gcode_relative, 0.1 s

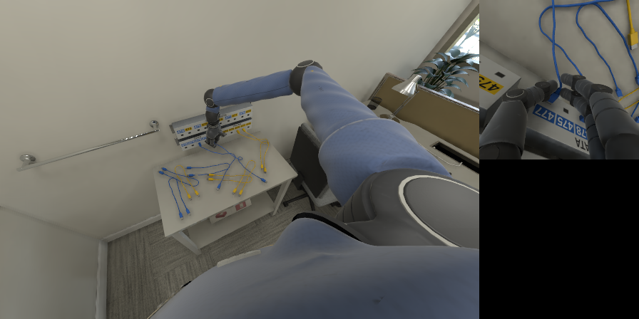R 891 -238 132, 20 0 -98, -49 86 -10, 3, tips 0 -14 176, 15 11 179, -15 12 179. Base. Head -27 51. Camera 126 -41 910, 56 -28 -78, -45 -89 0

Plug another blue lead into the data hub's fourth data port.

G91 G1 X3.9 Y-0.3 Z-0.1 A0.0 B0.0 C0.0 S0.1
M100 (index) 0.0 -1.6 0.0
